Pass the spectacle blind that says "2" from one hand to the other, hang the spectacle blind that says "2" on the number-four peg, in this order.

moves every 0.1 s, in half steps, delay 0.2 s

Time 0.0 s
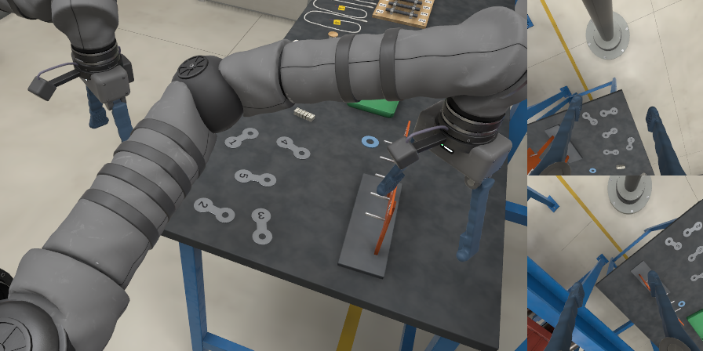C545 R564629357500600500438500579124e489594378 L446644406500600500438500579124e369588437

hold
R499500485491500500500
R501500462479498499500
R500498427460498499500
R500490394439496498500
R492476373422496500500
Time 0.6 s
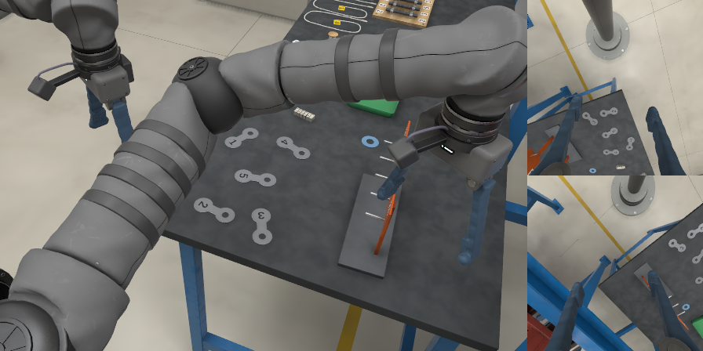C545 R564629353500600492438507578124e490596379 L446644406500600500438500579124e369588437

R482460366411498503500
R471440376403500507500
R461424392401502510500 L500500500500500500495
R450408415399506511500 L506506504
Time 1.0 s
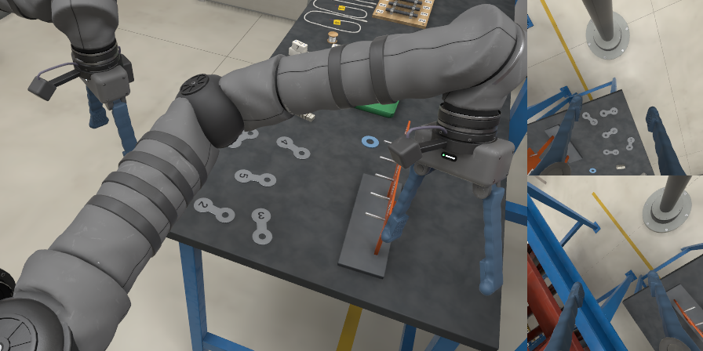C545 R562624334500588452437537568124e490605380 L446644406500600500438500579124e369588437

R440398436400508513500 L517516512500498500495
R429392463401514515500e466580512 L531532523500492500500
R421392487401520517500e464580508 L546546536500484500495
R412396511403526516500 L553556541500472500500
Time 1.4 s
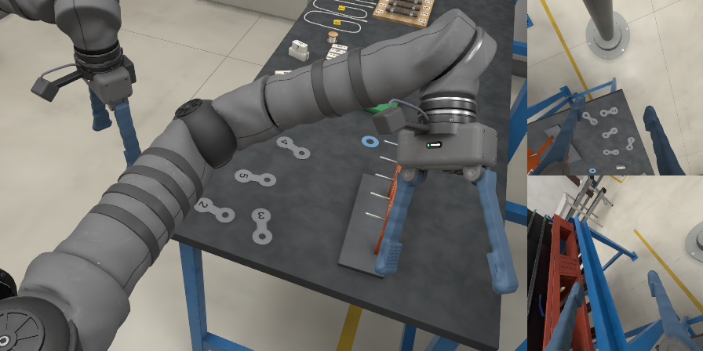C545 R554610322494553416435562544124e486617382 L448646407500600500438500578114e371589437

R404404531407532514500 L556560542500462500494
R397414550410540512500 L555558540500454500500
R393428563416548510500 L551556537502450499495
R388446572423556506500 L549554536502446499500
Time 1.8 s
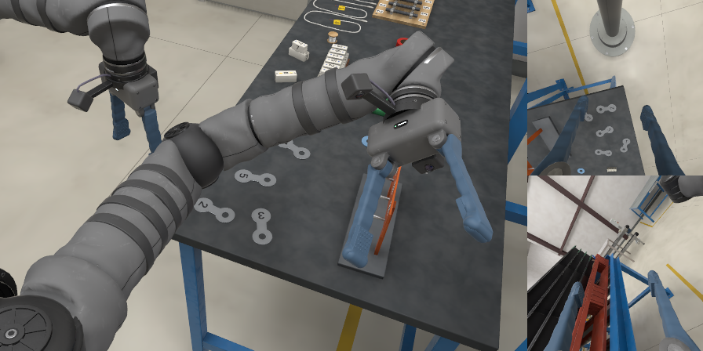C545 R541595324478507403435573520124e481629383 L456654413499600499425500567103e377595436

R388462576429564501500 L545554534502446499495
R389482578439574494500e540602450 L545554534502444499500
R394500576450580484500e573616425 L542554533501444497495
R404518568461582474500e606626393 L541552529502448499500
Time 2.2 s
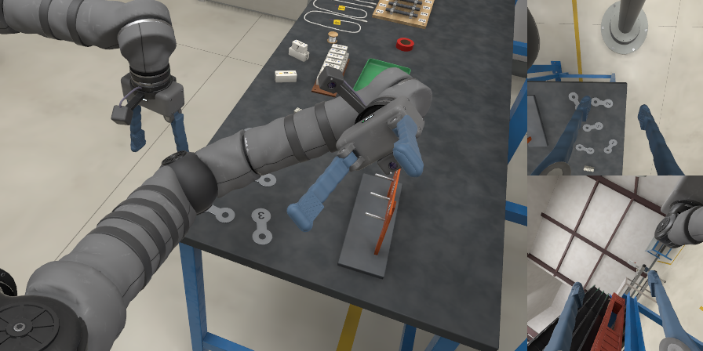C545 R524588335451472417438578510124e481642379 L463663418499600500410499543093e382600435

R418532560473576467500e643630344 L535546527502450499500
R430540552483570460500e673618297 L532542525502454499495
R443550543490560456500e692582258 L527538520502458499500
R453556536496550455500e685532248 L524534517499464498500
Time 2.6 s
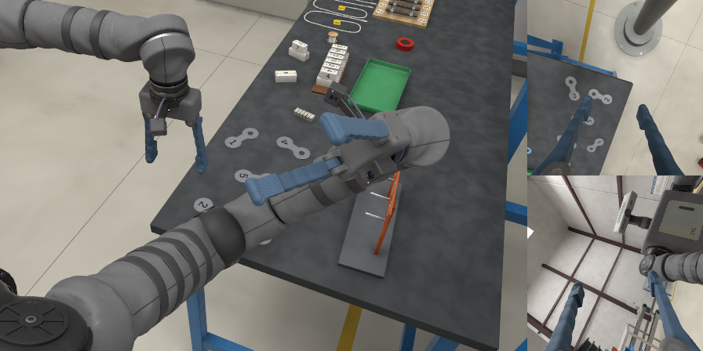C545 R510591344420470449455587518124e498661361 L469670423499600500401499517083e387606434

R462560532498544454500e659490268 L521532516500466500500
R469570528501540451500e636450285 L521532516500466500494
R473582526505538442500e620416298 L524534517502462499500
R480598523507536432500e605388305 L524538517502456499495
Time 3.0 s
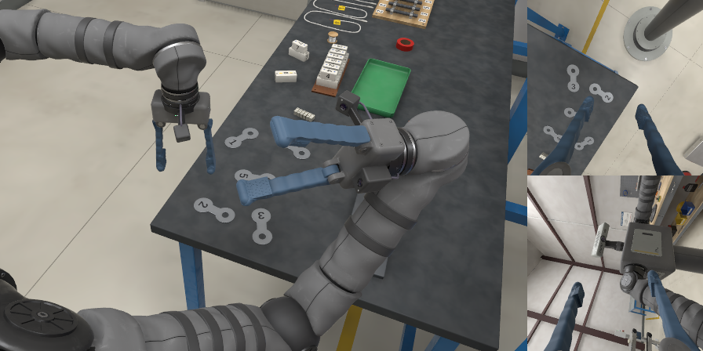C545 R503599350405490470482595525124e524664326 L473675425500600500400500498077e390611433

R491618522509532422500e589364317 L527542518502450499500
R501634520511526417500e568356338 L525546519500446500495
R515644517512516414500e547358368 L527548518500444500500
R525650515514508413500e530378401 L525548519500444500495
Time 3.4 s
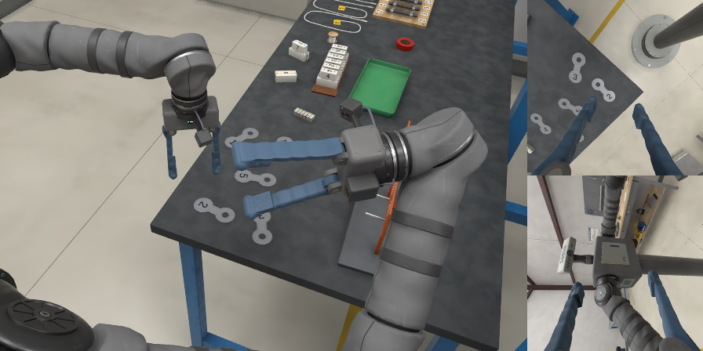C545 R500614354404526487521593529124e539646299 L477681428500600500403500474067e393615431

R536648514514502413500e518408436 L524548517502444499500
R544644517515496415500 L521548516502442499495
R550632520515490415500 L520548515502442499500
R554622525515484415500 L518548514502442499494
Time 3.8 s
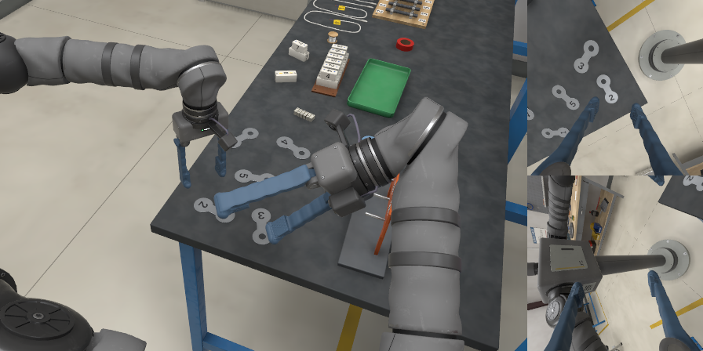C545 R504637357424565492559573534124e543631287 L480688431499600500415499447057e397621428

R560606531515478417500 L515548513500442500500e515544481
R564592536518476418500 L514548511500444500500
R565570538518474422500 L513550509500448500500
R561552535518476431500 L511552508502456499500
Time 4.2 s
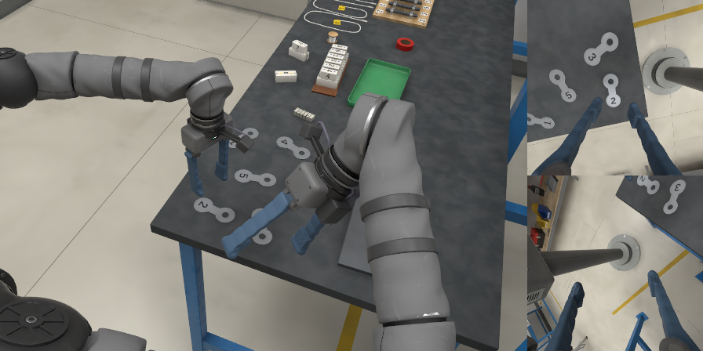C545 R512654361459591493580539546124e544627289 L483696433499600499436499424051e400627425

R552532530515478444500 L507552505502470499500
R543520524512482456500e503480505 L506546504502482499500
R530512517508486470500e502482504 L504534503
R519506511506492480500 L501524502
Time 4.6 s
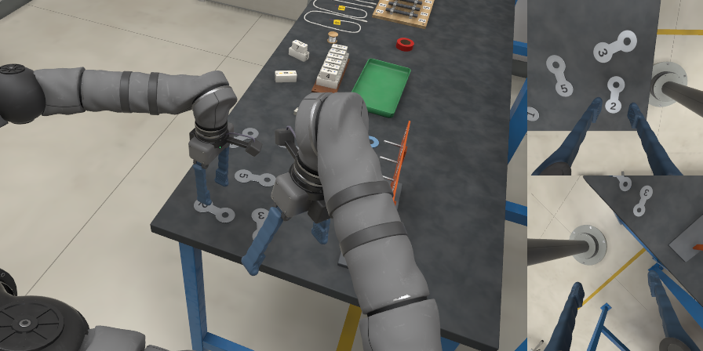C545 R521661366491600498581509557124e544624291 L484703434500600500451499413051e402632422

R510502506
hold
hold
hold
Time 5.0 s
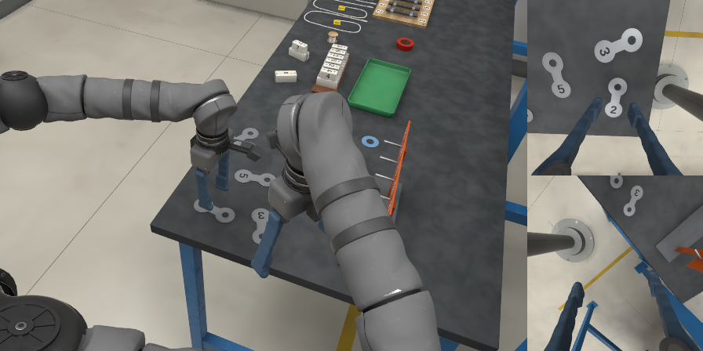C545 R523662367500600500580500560124e544623291 L484706434500600500453500412051e402634422

L499520498500500500484
L498538496
L496554497
L499556498
L500548500499500498500
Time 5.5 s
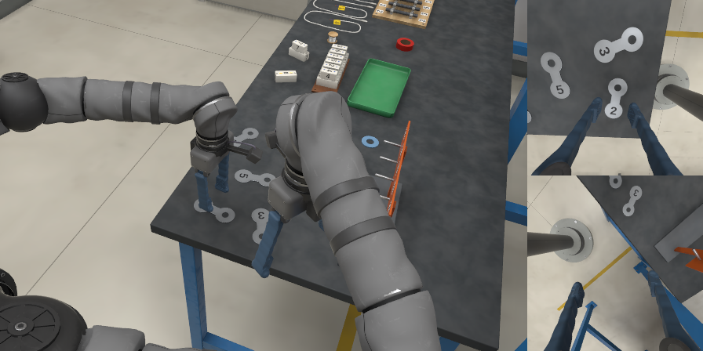C545 R523662367500600500580500560124e544623291 L484709434500600500453500412050e402636421

L500534500499500498492
L500522500
L500514500
hold
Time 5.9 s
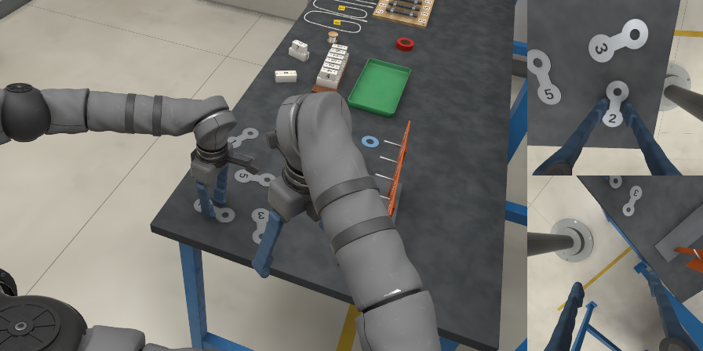C545 R523662367500600500580500560124e544623291 L484717434500600499453500412027e403640419

hold
hold
L490504503
L478506509500498500500
L458506518500496500500
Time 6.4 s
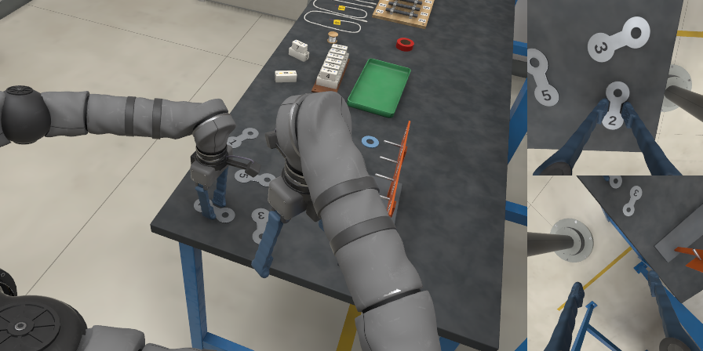C545 R523662367500600500580500560124e544623291 L484717434500600500453500412027e402640420

L439506525500492500500
L423506533501488502500e423514548
L411506536499486503500e413516549
L411506536498484501500
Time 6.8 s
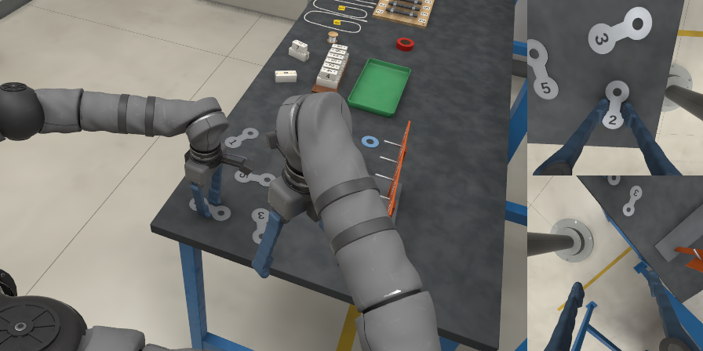C545 R523662367500600500580500560124e544623291 L479717436501600500455500411028e395641425

L416506534498486501500
L433506528
L446506522
L461504516
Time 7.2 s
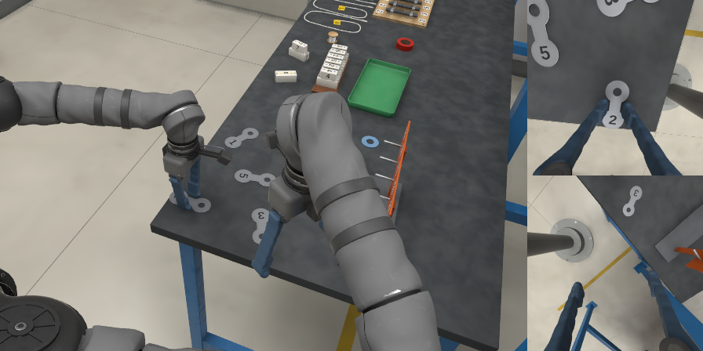C545 R523662367500600500580500560124e544623291 L466717441501600500462500408028e382643431

L472500511501498502532
hold
hold
L496500502
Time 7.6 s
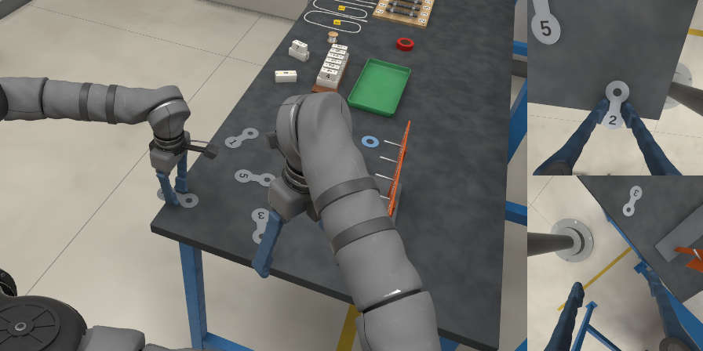C545 R523662367500600500580500560124e544623291 L460717443500600500463500407027e378642433

L496502497498500501500
hold
L499502498
hold
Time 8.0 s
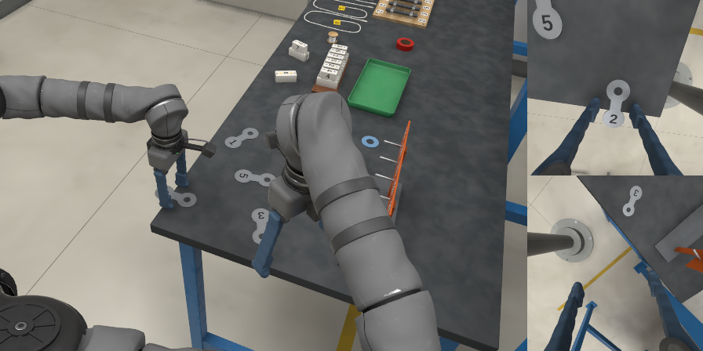C545 R523662367500600500580500560124e544623291 L460717444500600500463500407060e377642434

hold
L485500505
L469500510
L457500516
L453502518
L467512514
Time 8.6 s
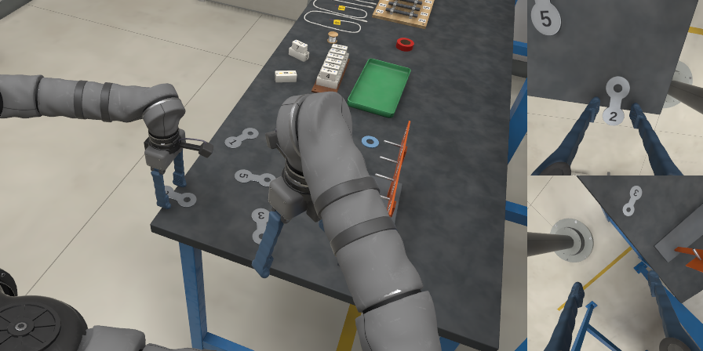C545 R523662367500600500580500560124e544623291 L457717445500600500463500407060e374642435

L479522508
L492526502
L498524501500500500466
R500500500 L500518500
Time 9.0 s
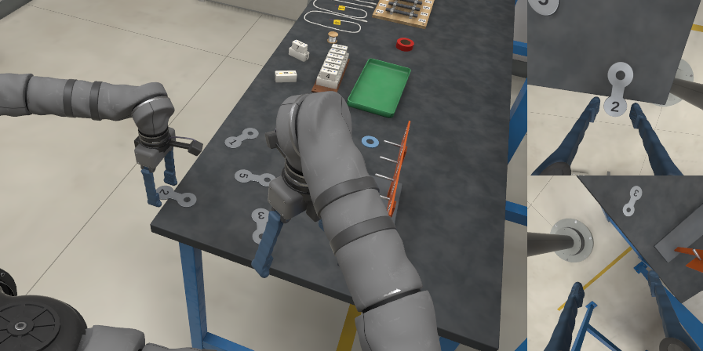C545 R523662367500600500580500560124e544623291 L452719446500600500463500407060e370643436

L504512498
hold
hold
L502502499
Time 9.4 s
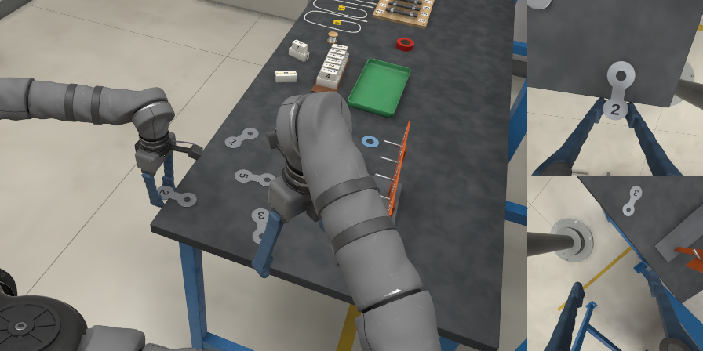C545 R523662367500600500580500560124e544623291 L452721446500600500463500407038e370644435

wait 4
R497500517500500500493 L502494499
R493498537500498500487 L502486499
R487496566502494504500e503496565 L507468497499500498500
R481494589503490505480e500490582 L513452494497502493500
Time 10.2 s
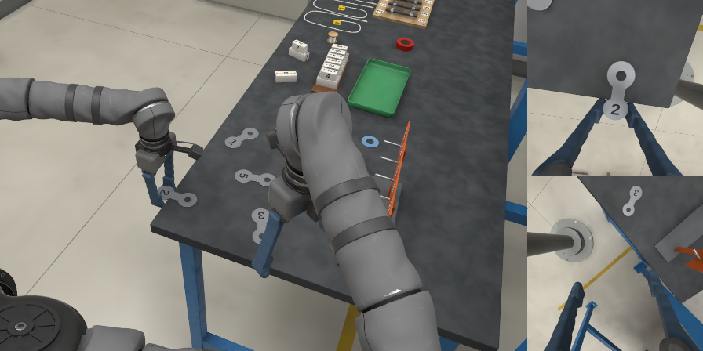C545 R523662368500600500580500560124e544623293 L453721446500600500463500407038e371644435

R478494606506486508500e497492590 L527440487490504480500
R475496614508484512493 L541432480481506465500
R475500614511480513500 L563430470475508452500e455532499
R473502615511478514493 L581428461472508442500
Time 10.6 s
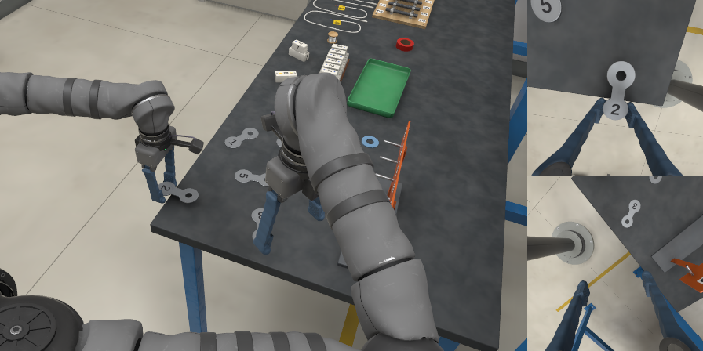C545 R520661381497600501577502564099e544622306 L455714445505600497462500407038e368642436

R473506613512474516500 L598434455470508439500
R471510614515472517494 L612438451472508438500
R469518611519470520500 L621446446473508440500
R468526604520468519493 L625452442477508442500
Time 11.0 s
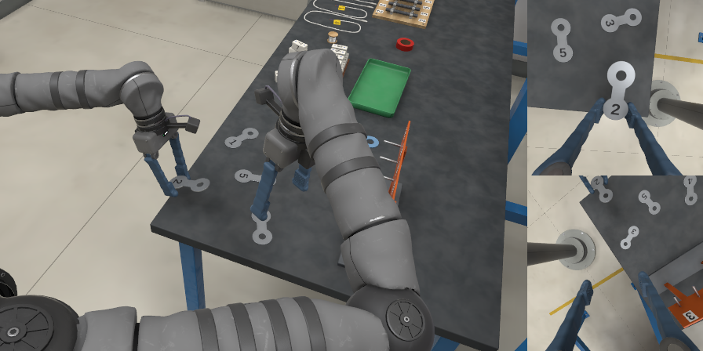C545 R516661398488599505568504573086e541624319 L467704439532593483458498409038e364649435

R469532588521468521500 L622460443480506450500
R471536574522468518493 L614468447484504459500e551550458
R477538553519476515500 L596478456489502472500
R480538536514482511493 L577484463494500483500
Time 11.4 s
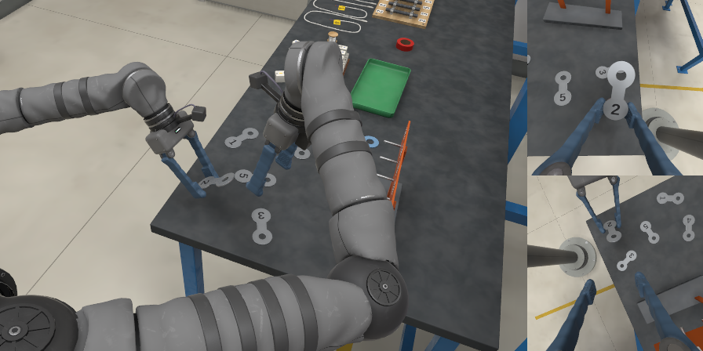C545 R512665414477597511555504584073e538629328 L485697431555578470453499412038e370657429

R484532523 L554490474497500490500
R491522513 L534494483
L518498491
R498506501
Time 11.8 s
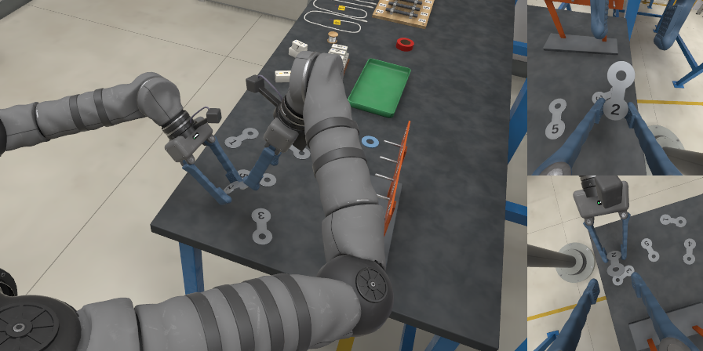C545 R508671419470594515546501589064e536633330 L497694426562571467453501412038e377659426

hold
hold
hold
R493522503e495520503
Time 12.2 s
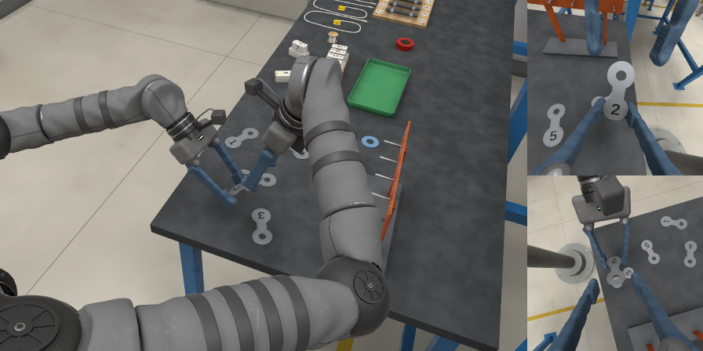C545 R508672420469594515546500589064e536634330 L499694425563571467453501412038e377659425

R486544509500498500500
R481560511
R481558511
R485546510
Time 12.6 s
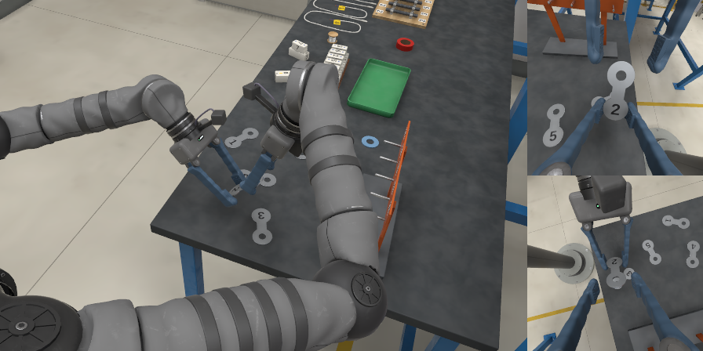C545 R507676421469594515545500589064e535637331 L499694425563571467453501412038e377659425

R489532505502500499462
R495520503
R496510502
R498506501500500500500
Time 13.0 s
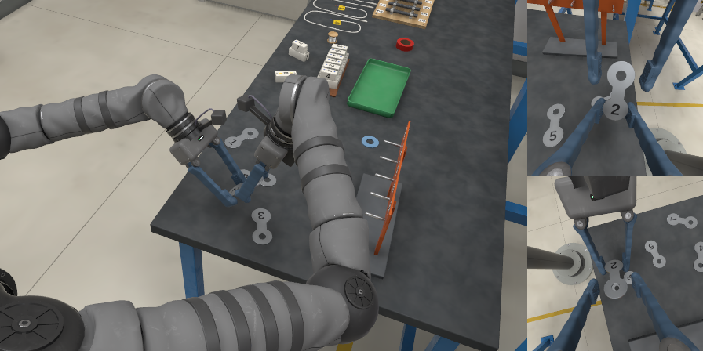C545 R505682422469594515545500589064e534640331 L499694425563571467453501412038e378659425

hold
R500502500
hold
hold
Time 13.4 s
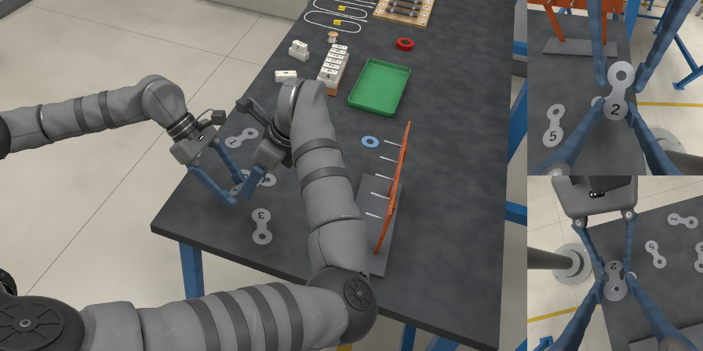C545 R505683422469594515545500589039e534641331 L499694425563571467453501412038e377659425

hold
hold
L500500500500500500526
hold
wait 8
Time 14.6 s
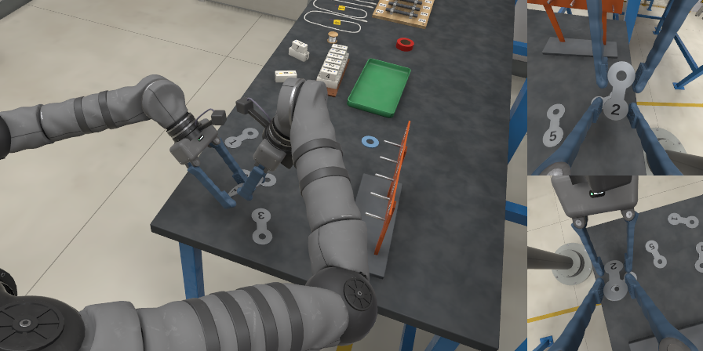C545 R505683422469594515545500589039e534641331 L499694425563571467453501412064e378659425

L493492503
L478478510
R507498501 L459462522
R519498502499500498500 L439448534
R539496503497498495500 L428446539
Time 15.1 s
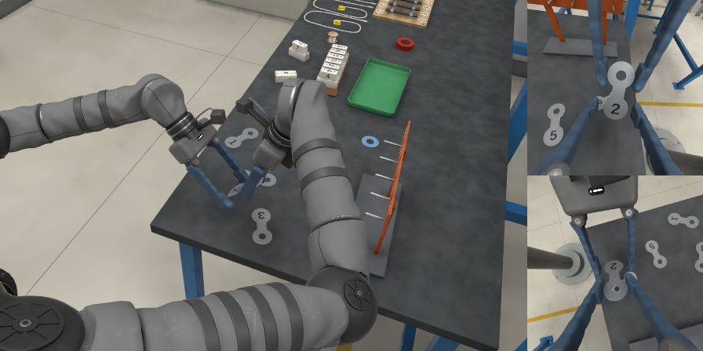C545 R505683422469594515545500589039e534641331 L497693425563571467453501412064e375658427

R563492503496498487500 L424452541
R590490503493496477500 L431466536
R613490503487494464500 L442482528
R627488501483492455500 L460494519e468502507
